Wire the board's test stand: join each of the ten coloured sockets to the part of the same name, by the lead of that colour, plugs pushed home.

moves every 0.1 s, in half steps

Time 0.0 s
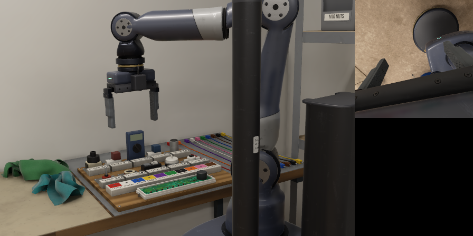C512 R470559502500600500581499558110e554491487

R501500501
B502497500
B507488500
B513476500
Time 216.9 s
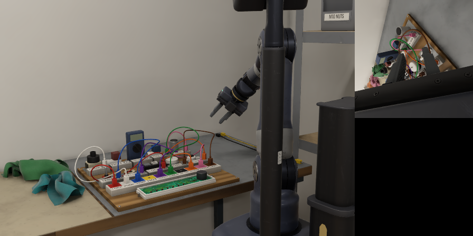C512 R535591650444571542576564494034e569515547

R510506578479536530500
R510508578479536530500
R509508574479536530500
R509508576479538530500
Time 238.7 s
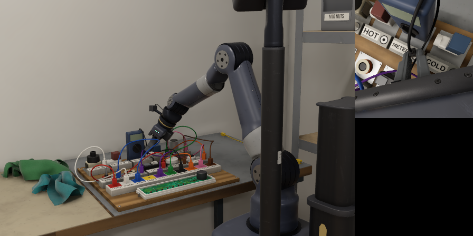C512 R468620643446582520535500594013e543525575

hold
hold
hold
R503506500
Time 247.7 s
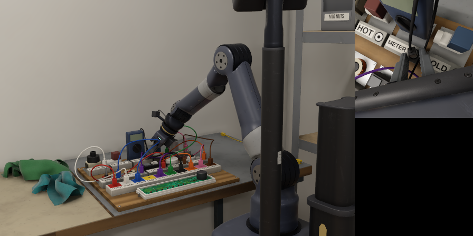C512 R468626643443579522535500594023e543526577

hold
hold
hold
R511482494
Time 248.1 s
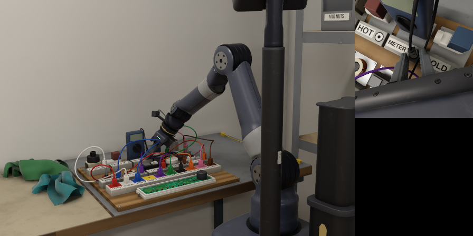C512 R468625643443579521535500594023e542526577

R524462490
R527430490
R523404491
R513390493
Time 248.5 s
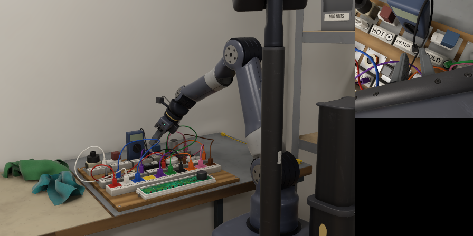C512 R473612642443579522535500594023e549522569

R506384497500500500511
R501386499
R503386500499502501500
R507390504492508506500
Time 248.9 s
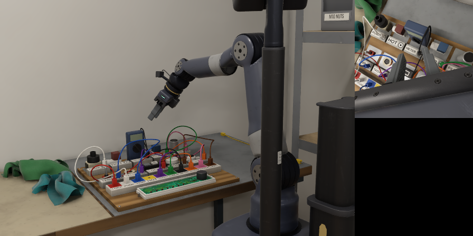C512 R473587641443579522536500593034e555518561

R514394514484518513500
R527404535477526520500
R538428552472532523500
R548456565470536524500
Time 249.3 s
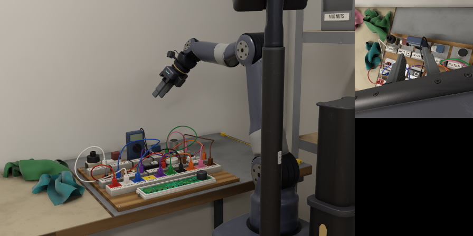C512 R478567648437575520551520584034e557518562

R552480569470536527500
R552498569470534527500
R550508569469536525500
R547514564470536524500
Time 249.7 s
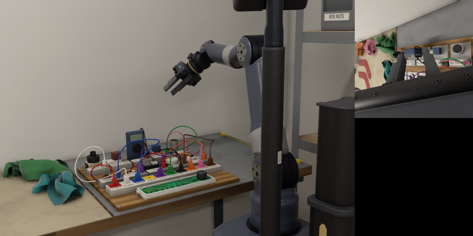C512 R489565663429567522564548560034e559520570

R545518562472536525500
R542522559470536527500
R541524555470536524500
R541524555470536524500
